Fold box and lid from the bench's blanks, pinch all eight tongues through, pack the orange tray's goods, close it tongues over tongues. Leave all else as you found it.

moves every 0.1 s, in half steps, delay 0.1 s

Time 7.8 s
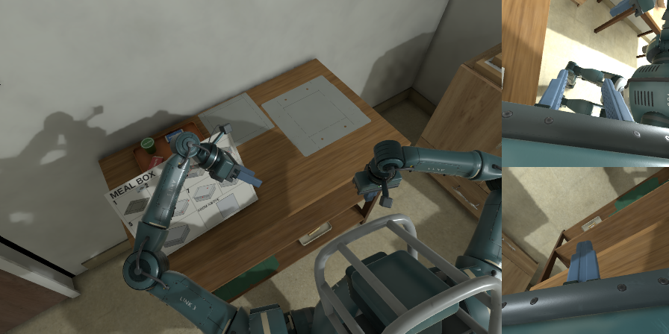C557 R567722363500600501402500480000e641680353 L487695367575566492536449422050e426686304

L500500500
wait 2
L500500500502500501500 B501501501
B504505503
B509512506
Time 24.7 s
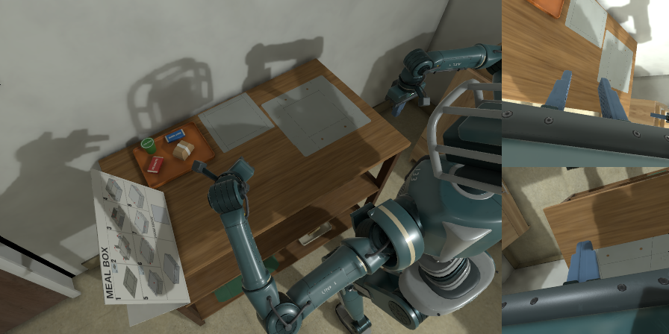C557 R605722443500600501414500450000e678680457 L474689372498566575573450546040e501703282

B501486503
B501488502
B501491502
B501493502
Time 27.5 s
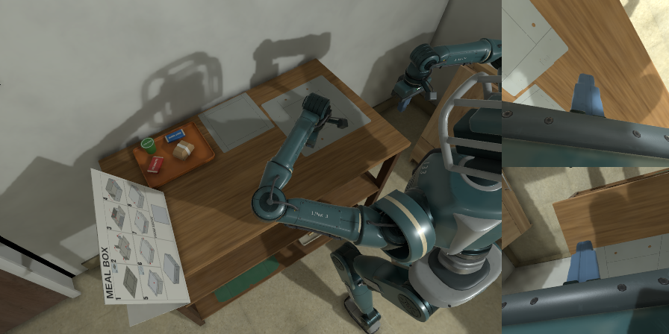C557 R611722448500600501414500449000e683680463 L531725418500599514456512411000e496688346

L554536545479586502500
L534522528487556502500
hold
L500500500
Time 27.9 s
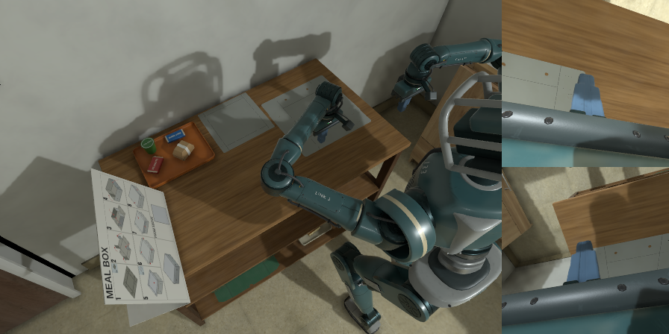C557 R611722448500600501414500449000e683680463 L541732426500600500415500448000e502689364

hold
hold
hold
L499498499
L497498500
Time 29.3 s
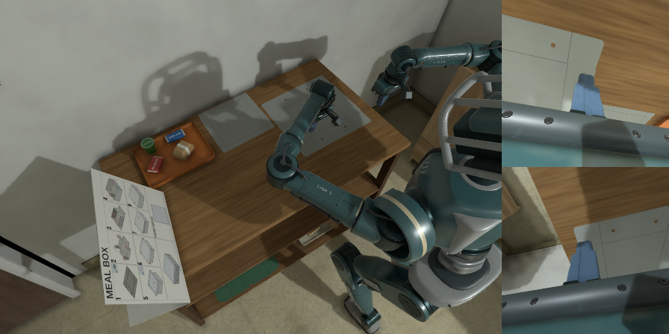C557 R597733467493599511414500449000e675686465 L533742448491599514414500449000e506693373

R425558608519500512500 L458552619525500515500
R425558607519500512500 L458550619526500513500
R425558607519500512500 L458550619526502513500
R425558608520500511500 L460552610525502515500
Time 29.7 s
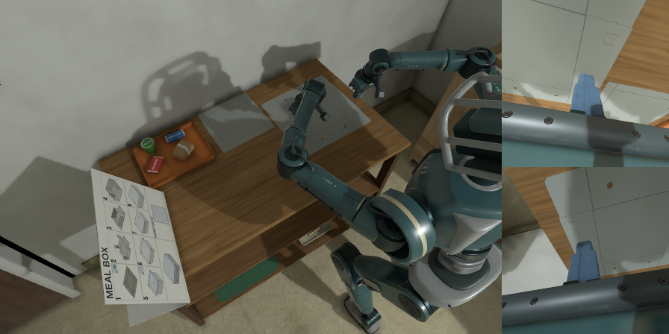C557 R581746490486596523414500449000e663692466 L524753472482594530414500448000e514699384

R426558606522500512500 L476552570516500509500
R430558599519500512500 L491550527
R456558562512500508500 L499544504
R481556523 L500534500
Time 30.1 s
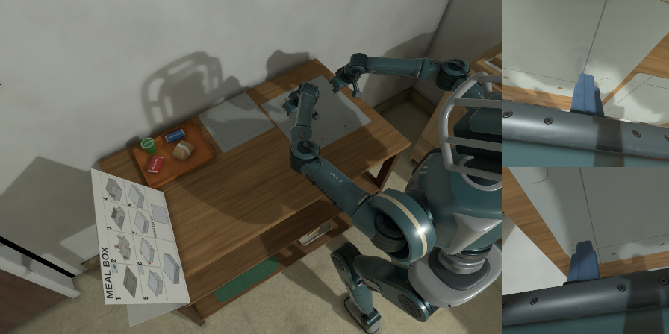C557 R566758511479591535414500449000e647701463 L518764487476589540414500449000e523706392

R497548503 L501518501501500501500
R500534500
R499518501
hold
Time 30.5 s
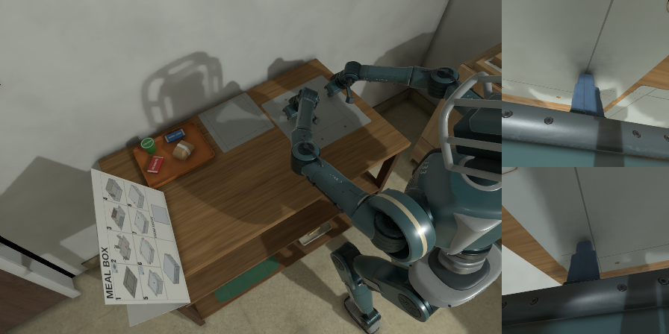C557 R564768514478590537414500449000e643707462 L518769487476588540414500449000e524709392

hold
hold
R509504484493500496500 L506502484491500495500
R516506468484500491500 L514506470484500491500
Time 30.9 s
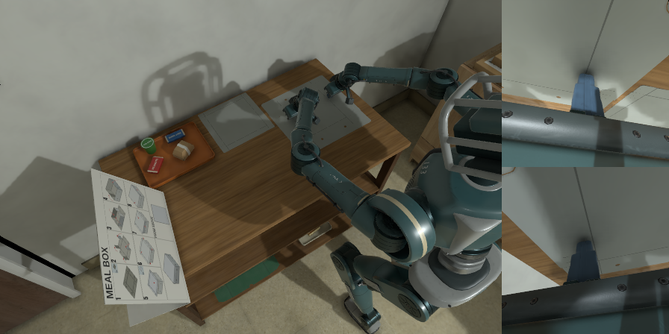C557 R564769514478590537414500449000e643707462 L519769487476589540414500449000e524709392

R518508463481500488500 L520504464481500488500
R518508463480500487500 L520504464478500488500
R521508462478500488500 L520502464478500488500
R521508462478500488500 L520502464481502488500
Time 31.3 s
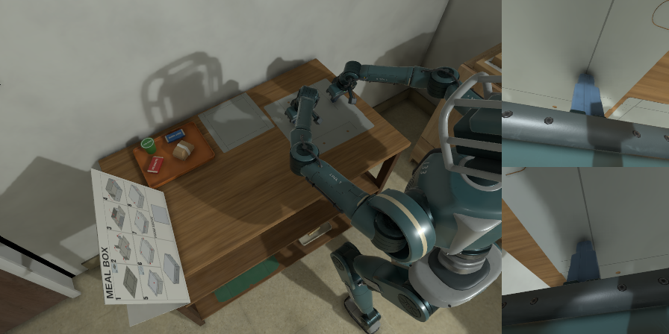C557 R567769507485596525414500449000e643706462 L522769479484595526414500449000e523708391

R521508462480500487500 L520502464481500488500
R521508462480500487500 L517504464480500489500
R521508462478500488500 L519504465480500489500
R521508462480500489500 L519502465480500489500
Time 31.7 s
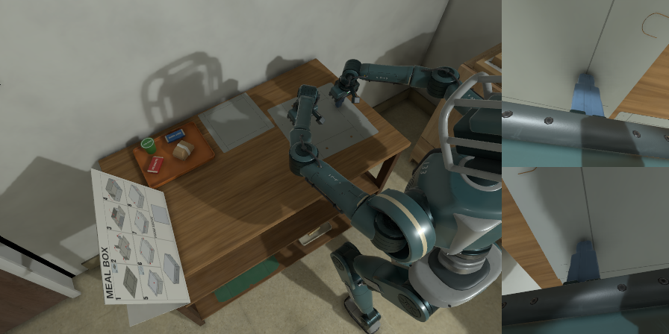C557 R572770499493599511414500449000e643706462 L527770472492599513414500449000e522708391

R521508462484500491500 L517502464481500488500
R520508464488500492500 L519502465483500489500
R519508465491500495500 L519504465
R519508465 L517502467496500499500
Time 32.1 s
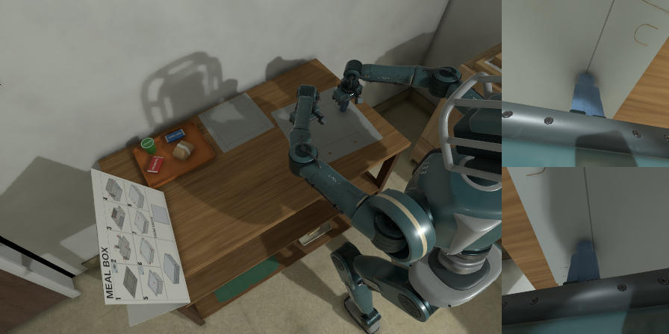C557 R576770492499600501414500449000e645706463 L531770465500600501414500449000e522708391

R520508467 L516502465
R519508468 L516502468
R519508468 L516502468
R519508465 L516502468
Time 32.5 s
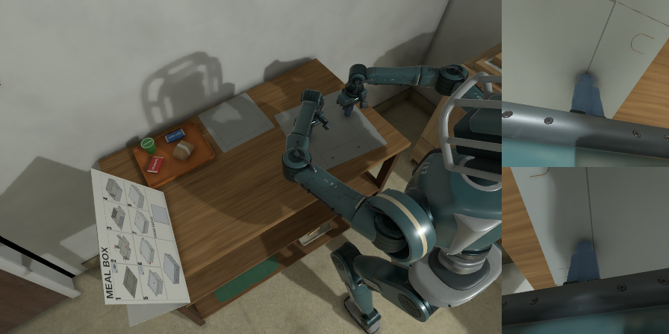C557 R579770485500600500414500449000e651706464 L534770458500600501414500449000e517708386

R519508465 L516504468
R517508467 L517504470
R517508467 L517504470
R519508465 L516504468
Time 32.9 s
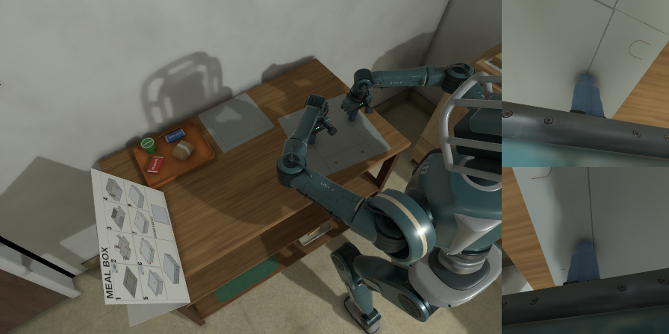C557 R583770478500600501414500449000e656706466 L538770451500600501414500449000e513708382

R519508465 L516504468
R519508468 L516504468
R517508467 L517504467
R519508465 L516504468
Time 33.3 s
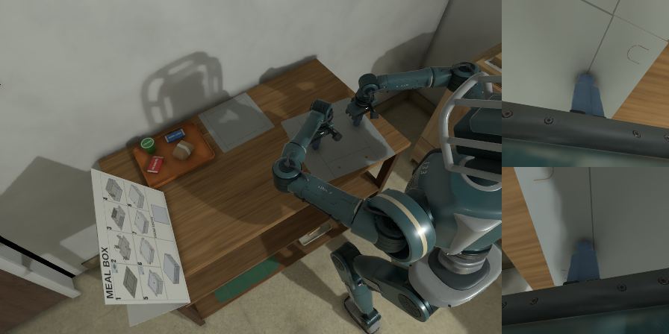C557 R586770472499600500414500449000e661706466 L541770445500600501414500449000e510708378

R519508465e517492502 L516504468
R519508465e517496502 L516504468e490494485
R520508467 L517506467
R519508468 L516506468
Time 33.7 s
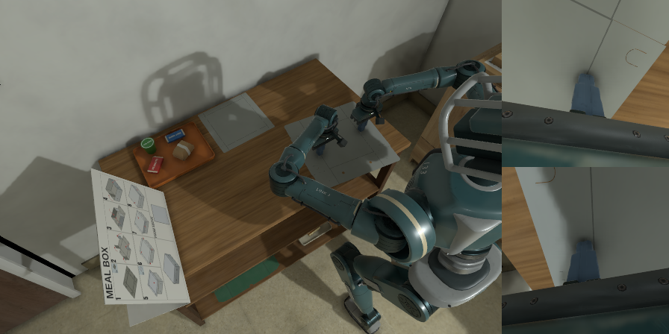C557 R590770465500600500414500449000e664704467 L545770438500600501414500449000e507708374

R517508467 L519506468
R519508465 L517506467
R519508465 L517506467
R517508470 L516506471
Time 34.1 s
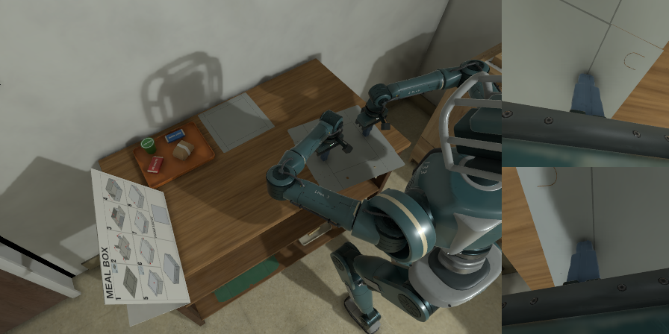C557 R593770458500600500414500449000e667705467 L548770432500600501414500449000e505708371

R512508478 L509506481
L504506493
hold
hold
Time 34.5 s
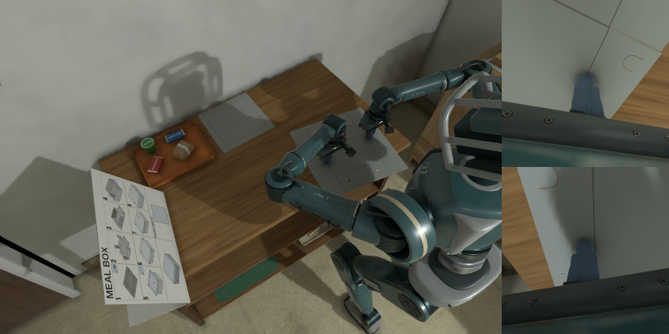C557 R595770455500600500414500449000e669705467 L550770428500600501414500449000e504708370

R496508510500490500500 L507506495497490500500
R492508520500480500500 L511506491497480500500
R487508529500478500500 L515506490500478500500
R484508532500476500500 L514506491500476500500
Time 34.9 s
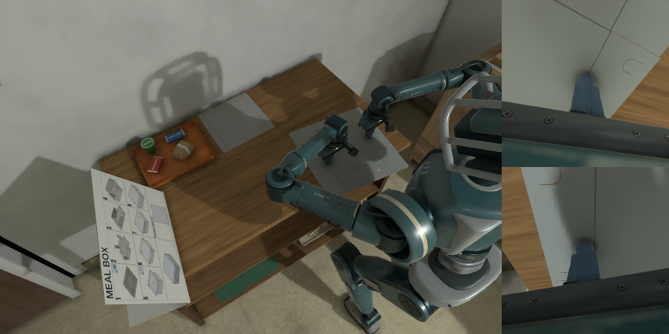C557 R595770457500600500419500442000e669705467 L551770427500600500419500441000e504708370

R483508533501476501500 L515506492499476499500
R486508530501478501500 L517506494499478499500
R491508522501486501500
hold
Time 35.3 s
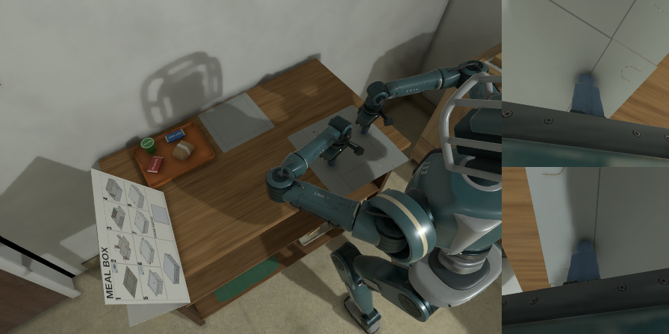C557 R592770462500600499429500429000e667705467 L554769426500600501429500429000e504709370

L503506500499498499500
hold
hold
R497472506501500499540 L503472500
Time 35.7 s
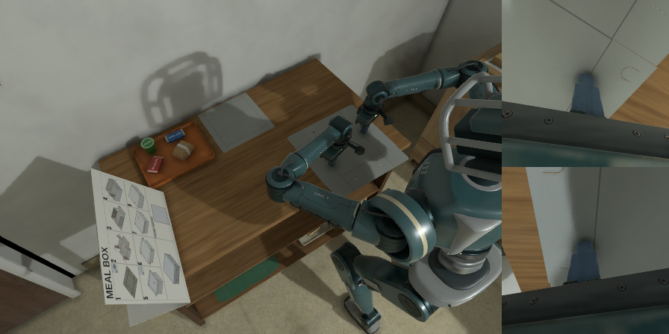C557 R592770463500600499430499429000e666705467 L554769426500600501430500428000e505709370

R500442503501502499540 L497442509500496500500
R511446494501514501540 L479442555501464501500
R526480489501528501540 L463470599500430500500
R532504489500536500540 L454488623500414500500
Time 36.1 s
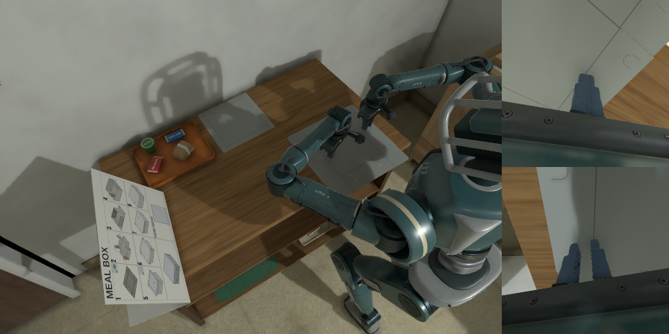C557 R593761462500600500425500433021e667701467 L552761432500600500444500417000e505705372

R531512488500534500534 L451494626501412501500
R519524491500522500500 L455498619501416501500
R508536497 L457502613503422503500
R501534501e500508500 L465506593503438503500
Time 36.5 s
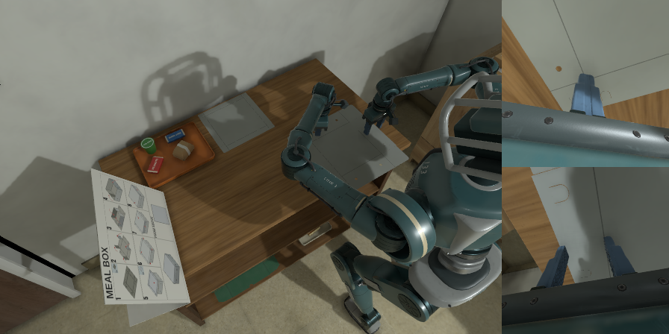C557 R599765460500600500414500450057e673702467 L542760457501600499502499400000e516704386

R500520500 L475506565504456501500
R499510499 L482504546504470501500
R500508500 L485504540501474501500
R501510501 L484504540501474501500
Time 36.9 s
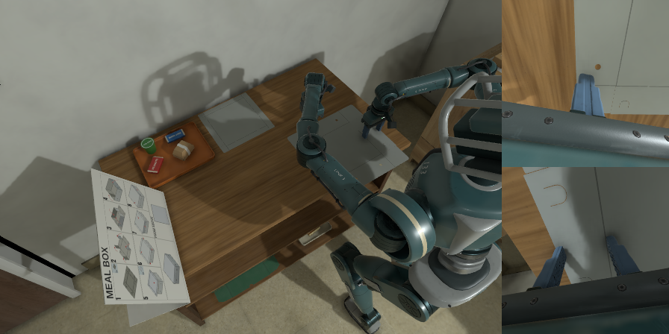C557 R598769460500600500414500449059e673703467 L537761470500600500533500406000e528704395

R500508500 L484504540501474501500
R500508500 L486506536503474500500
L492522523501484501500
R500508500 L496540510
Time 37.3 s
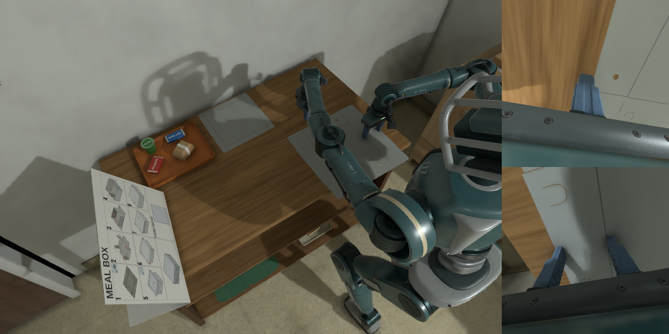C557 R599770460500600500414500449059e673704467 L534763478501600500550500413000e543704403

L500540503501500501500
L500530500
L497516500
hold
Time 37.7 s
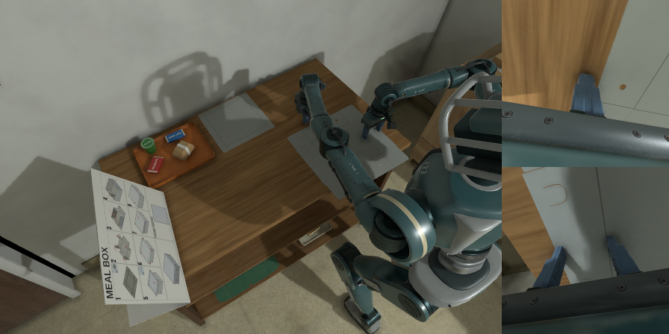C557 R599770460500600500414500449059e673704467 L534770478500600500550500414000e546707404

L501500501
hold
hold
L501502496
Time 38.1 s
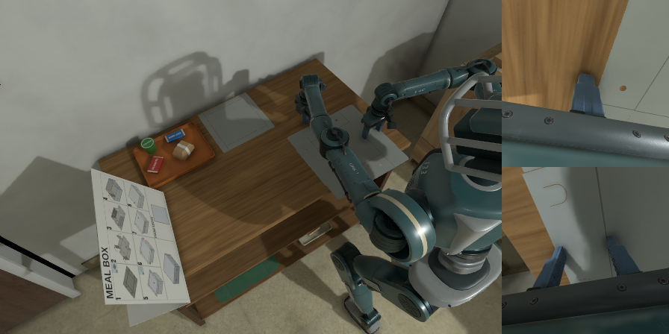C557 R599770460500600500414500449059e673704467 L534770478500600500550500414000e546708404

L505502483501500501500
L505502477
L506502481
hold
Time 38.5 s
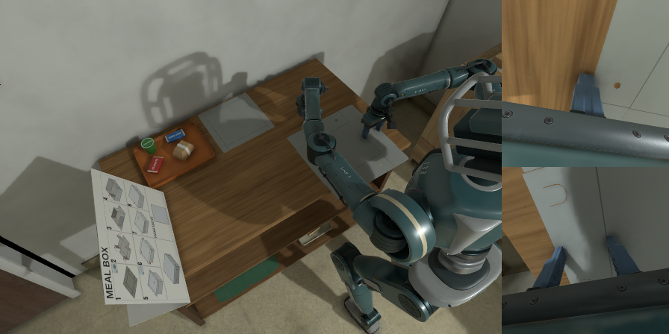C557 R599770460500600500414500449059e673704467 L535770475499600502550502414000e536708400

L501498499
L499482499
L500466497
L505456491
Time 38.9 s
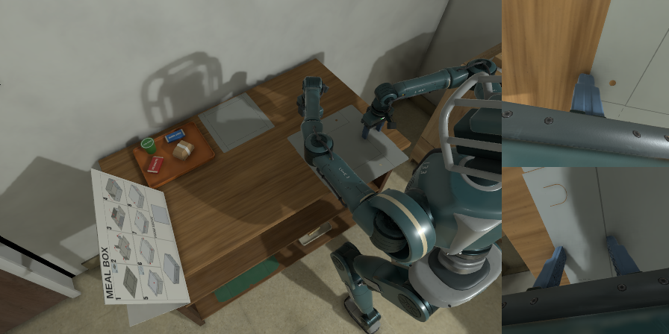C557 R599770460500600500414500449059e673704467 L535767474499600502550502414000e534708399

L507458490
L496482507499500499500
L487514526
L490542523
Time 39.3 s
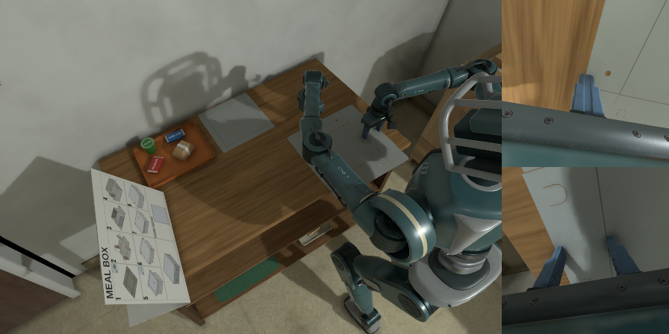C557 R599770460500600500414500449059e673704467 L535762474500600501550501414000e533704398

L496552507
L501538496
L507512490500500500500
L505490488
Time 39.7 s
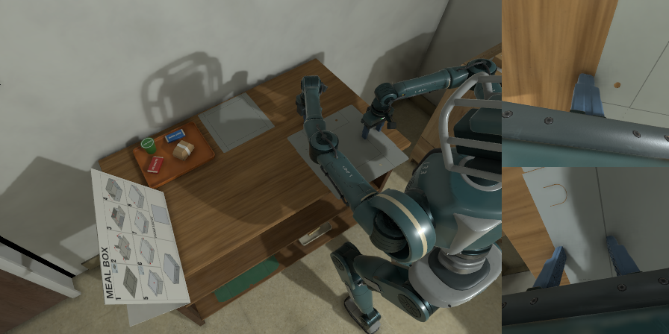C557 R599770460500600500414500449059e673704467 L535770475500600501550501414000e538708401

L505476488
L507464487
L511458480497500500500
L517456470
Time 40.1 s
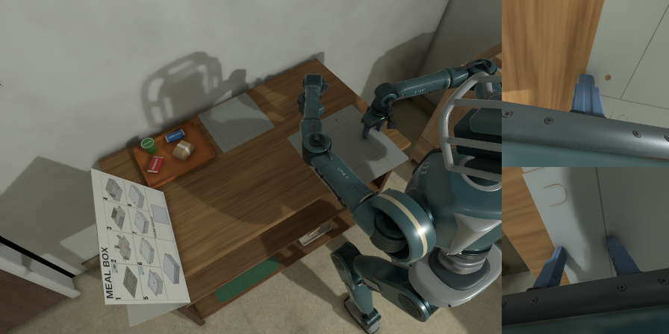C557 R599770460500600500414500449059e673704467 L536764472500600501550501414000e532706398

L524460459
L529468448
L536480438
L536498432
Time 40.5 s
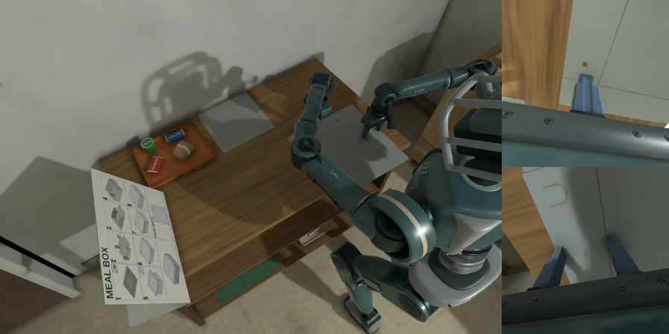C557 R599770460500600500414500449059e673704467 L542756463499600501550501414000e524702392

L536514435
L533530444
L527540454
L517544470
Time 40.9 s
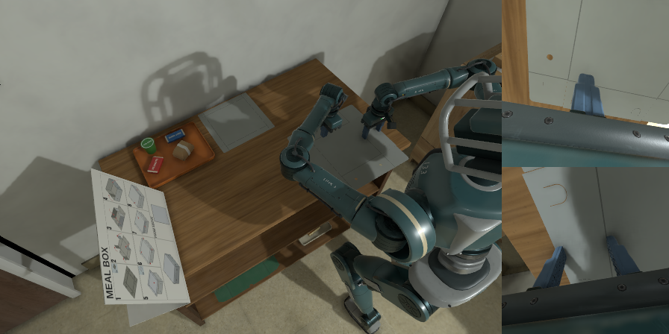C557 R599770460500600500414500449059e673704467 L549759450499600501550501414000e515704385

L512540481
L505524491
L500504497
L501474499
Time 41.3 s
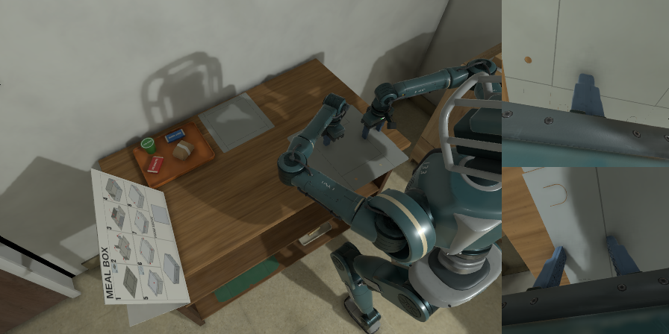C557 R599770460500600500414500449059e673704467 L551765447500600500550501414000e514707383

L504452493
L513462477
L520486464
L515500473
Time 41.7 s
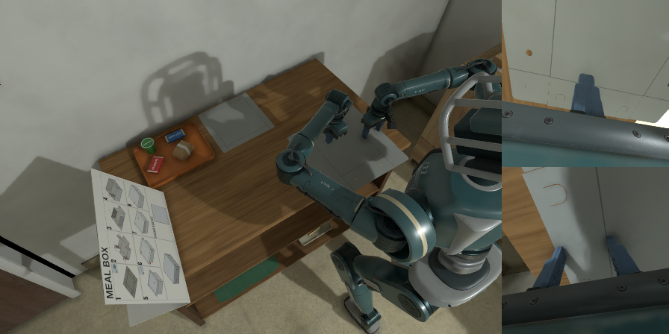C557 R599770460500600500414500449059e673704467 L553758443500600501550501414000e512704382

L505502488
L501502499
hold
hold
hold
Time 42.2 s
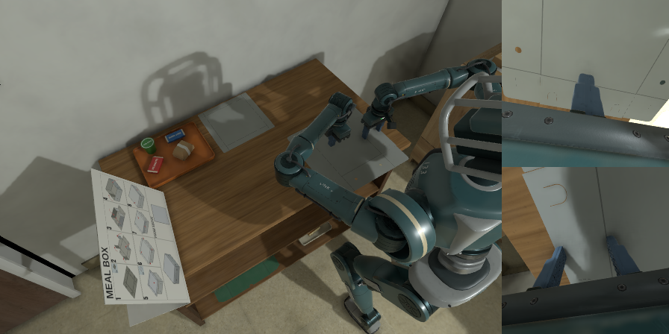C557 R599770460500600500414500449059e673704467 L555758441500600501551501414000e511704380

L500502503
hold
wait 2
L474500549
L447500598
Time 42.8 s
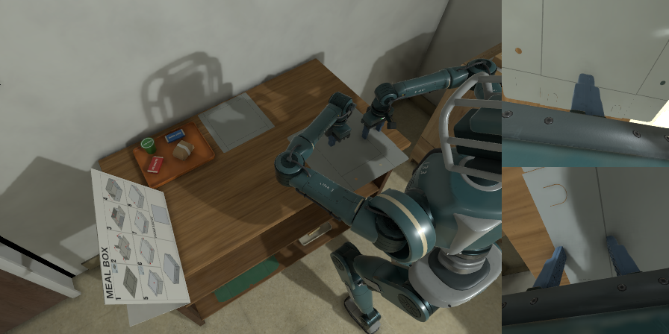C557 R599770460500600500414500449059e673704467 L555758441500600500550500414000e511704380

L439504613
L442506604
L451506585
L465506561
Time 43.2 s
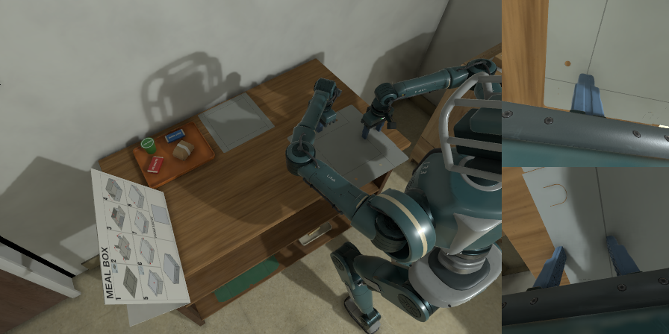C557 R599770460500600500414500449059e673704467 L543759461500600499551499414000e521704391

L476506543
L479506540
L479506540503500500500
L479506540
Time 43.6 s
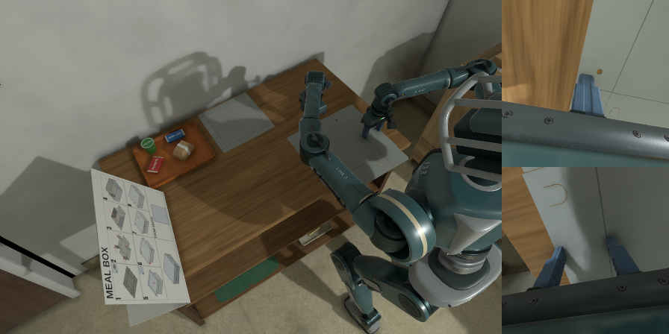C557 R599770460500600500414500449059e673704467 L537761472500600499550499414000e532704398

L483510533
L492528520
L496542507
L499542501
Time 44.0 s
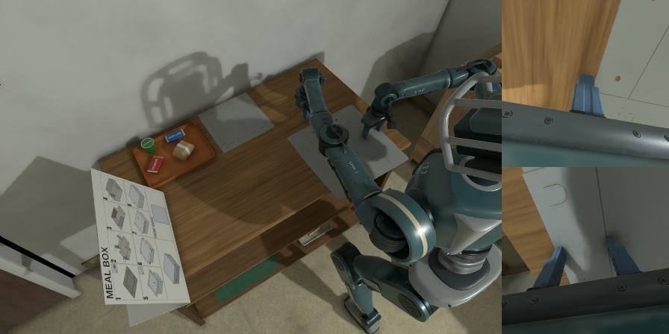C557 R599770460500600500414500449059e673704467 L534764478501600500550500414000e547705404

L499532501
hold
L501506501
hold
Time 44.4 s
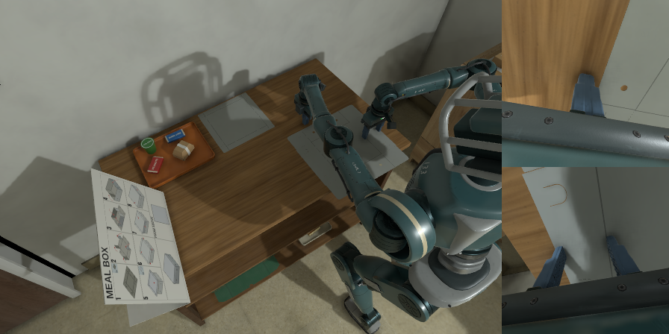C557 R599770460500600500414500449059e673704467 L533771478500600500550500414000e550708405

hold
L501504496501500501500
L508506486503500503500
L508506480
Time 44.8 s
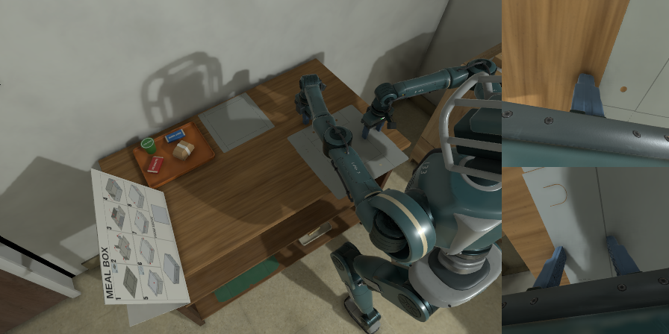C557 R599770460500600500414500449059e673704467 L534771478500600500550501414000e546708404

L508506483
hold
L503502494
L503488494
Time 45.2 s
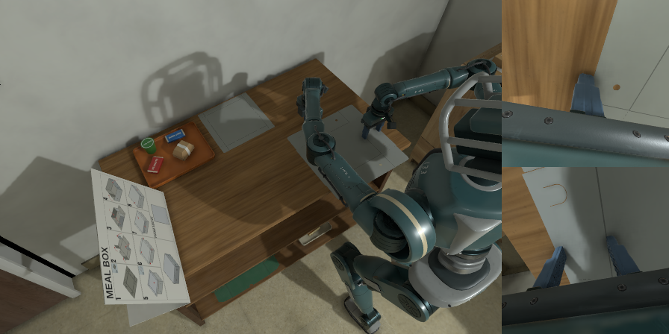C557 R599770460500600500414500449059e673704467 L535770475498600502550503414000e536709400

L504470496
L508456491
L510458490
L499480507497500497500
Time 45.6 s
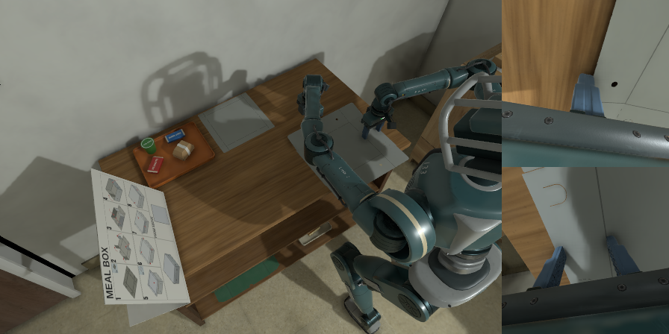C557 R599770460500600500414500449059e673704467 L535765474498600502551503414000e533706398

L490510526
L488538522
L496552507
L501538496500500500500
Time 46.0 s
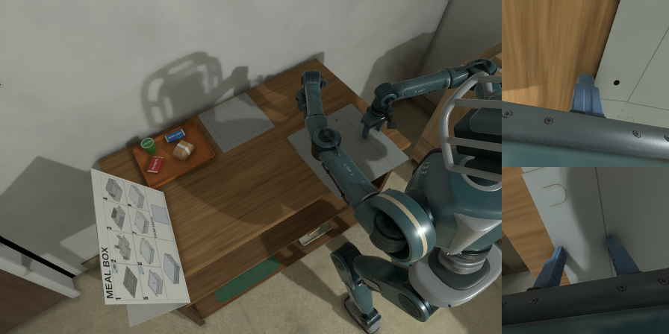C557 R599770460500600500414500449059e673704467 L534766477500600500551500414000e540706402

L505512488
L505490488
L504476490
L508464488
